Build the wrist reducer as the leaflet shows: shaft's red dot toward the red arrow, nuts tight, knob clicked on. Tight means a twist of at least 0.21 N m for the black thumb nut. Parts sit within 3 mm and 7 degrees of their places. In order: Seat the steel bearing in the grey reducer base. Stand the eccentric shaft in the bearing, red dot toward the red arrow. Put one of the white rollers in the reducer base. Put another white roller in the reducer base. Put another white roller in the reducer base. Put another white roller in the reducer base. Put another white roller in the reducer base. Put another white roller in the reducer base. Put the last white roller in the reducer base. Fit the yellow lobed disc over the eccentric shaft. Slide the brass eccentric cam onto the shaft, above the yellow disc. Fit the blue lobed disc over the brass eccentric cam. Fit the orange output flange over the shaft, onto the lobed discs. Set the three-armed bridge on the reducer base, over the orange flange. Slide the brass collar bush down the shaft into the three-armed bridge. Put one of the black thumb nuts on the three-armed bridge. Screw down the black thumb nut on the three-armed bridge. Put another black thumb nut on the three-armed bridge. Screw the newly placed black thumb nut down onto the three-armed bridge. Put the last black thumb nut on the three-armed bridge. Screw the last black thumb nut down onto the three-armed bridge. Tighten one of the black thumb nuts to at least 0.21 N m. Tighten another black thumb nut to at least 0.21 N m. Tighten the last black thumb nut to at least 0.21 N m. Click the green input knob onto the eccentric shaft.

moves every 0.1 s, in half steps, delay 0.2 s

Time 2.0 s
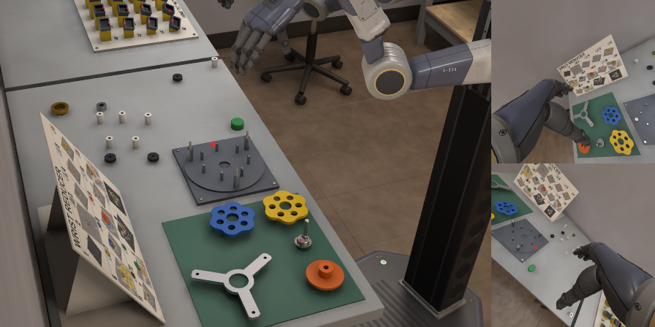C539 R507700662500600500416500445096t515488623i521606624m504606625r487607622l472604602e559715697 L513674545500600500584500555096t515512623i521394624m504394625r487393622l472396602e578686556

B523469512
B529461516
B534455518
B536453519
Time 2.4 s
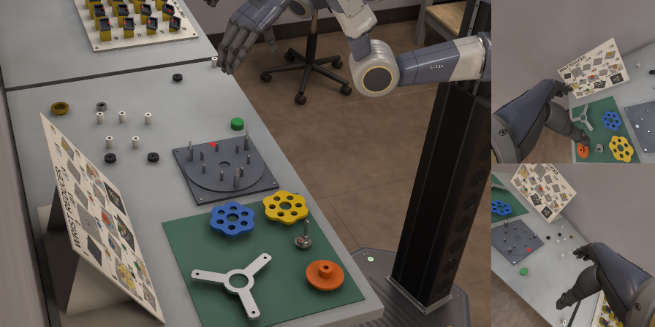C539 R494700663500600500418500443096t515488623i521606624m504606625r487607622l472604602e547715699 L504673545500600500582500557096t515512623i521394624m504394625r487393622l472396602e570686558

B536454519
B533457518
B528462515
B521471512
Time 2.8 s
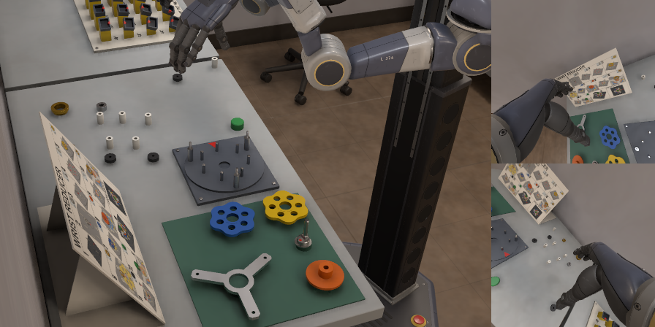C539 R465701663501600500422500438096t515488623i521606624m504606625r487607622l472604602e518715701 L481674546501600500578500562096t515512623i521394624m504394625r487393622l472396602e548686563

B514481508
L512496499 B506492503
hold
hold
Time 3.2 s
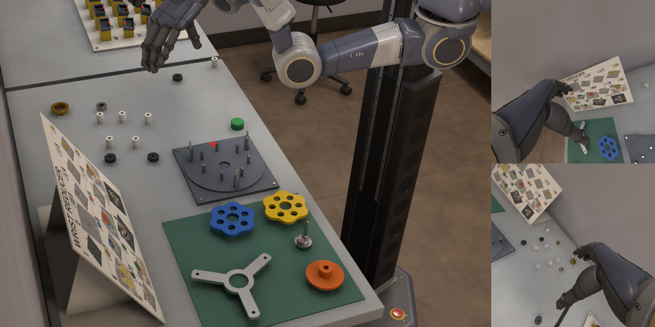C539 R450701662501600500424500435096t515488623i521606624m504606625r487607622l472604602e499715703 L470674546501600500576500565096t515512623i521394624m504394625r487393622l472396602e535686565

hold
hold
hold
hold
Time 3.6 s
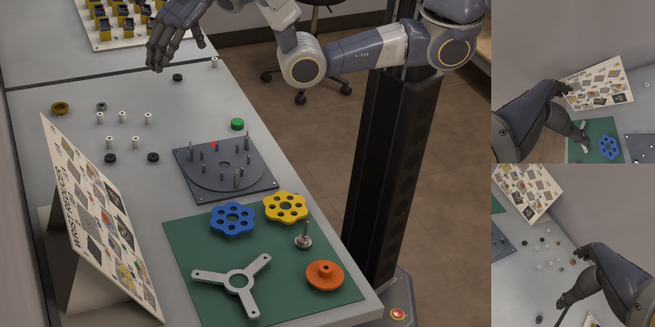C539 R452700662500600500424500435096t515488623i521606624m504606625r487607622l472604602e499715703 L472673545500600500576500565096t515512623i521394624m504394625r487393622l472396602e534686565

hold
hold
hold
hold
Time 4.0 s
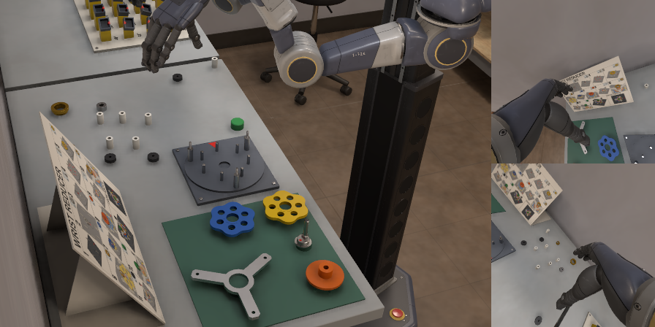C539 R451700662500600500424500435096t515488623i521606624m504606625r487607622l472604602e498715703 L471674546500600500576500564096t515512623i521394624m504394625r487393622l472396602e534686565

Rr500499500
Ri501500500m501500500r500482501l500495503
Ri502500500r501452490l503467506
Ri502500500m502500500r502439461l507440489
